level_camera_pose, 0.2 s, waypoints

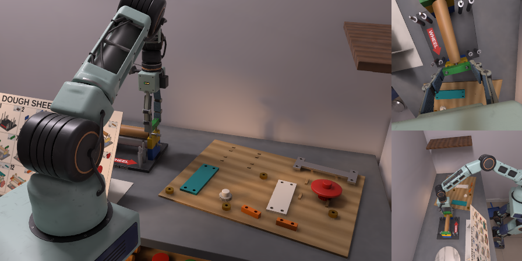R -131 563 1219, 0 100 0, 26 0 97, 75. Base. Camera 1509, 1 44 90, 100 -2 0
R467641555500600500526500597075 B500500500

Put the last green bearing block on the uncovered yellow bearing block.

R467645555500600500526500597066
